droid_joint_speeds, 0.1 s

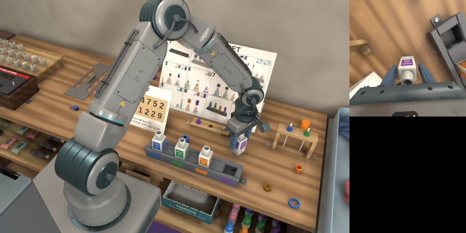R joints 8 46 -33 105 37 40 57, 491 -270 47, 0 0 -100, -88 48 -1, 54. Torso joints 527. Base. Camera -251 -364 832, 66 31 -68, 42 -91 0

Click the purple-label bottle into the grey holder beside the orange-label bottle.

[0.00, 0.00, 0.00, 0.00, 0.00, 0.00, 0.00, 0.71, 0.000, 0.000, 0.000, 0.00]
